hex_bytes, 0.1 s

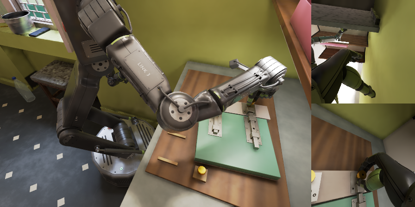R 367 471 465, -1 100 -1, 71 2 71, 20, tips 15 29 124, 24 64 125, 6 64 125, -9 40 60, -21 40 54. L -131 547 918, 46 -73 50, -76 -3 65, 96, tips 15 12 123, 21 -106 124, 4 -106 125, -13 -107 122, -28 -104 102. Base. Camera 1344, -2 72 70, 100 3 0

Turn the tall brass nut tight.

7FE8057FF803808A68F288008008008008008008008008008018067EF800800800800800800800800800000800800800800800800800800800800800800800800800800800800
